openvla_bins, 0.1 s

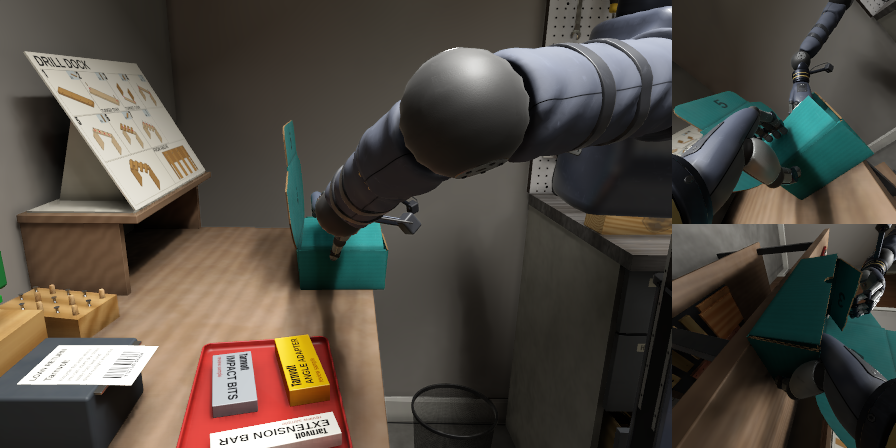R -4 36 1117, -72 64 28, -8 32 -94, 6, tips 12 36 124, 21 56 124, 4 58 124, -13 57 121, -28 59 109. L 0 25 877, -16 62 77, -8 77 -64, 56, tips 15 -11 124, 21 -81 125, 4 -83 126, -13 -83 122, -28 -85 109. Base. Camera 339, 0 -96 -27

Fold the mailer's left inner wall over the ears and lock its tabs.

128 128 128 128 128 128 0 128 128 128 128 128 128 128 128 128 128 128 128 128 128 128 128 131 133 115 124 131 148 128 127 128 128 128 128 128 128 128 128 128 128 128 128 128 128 128 128
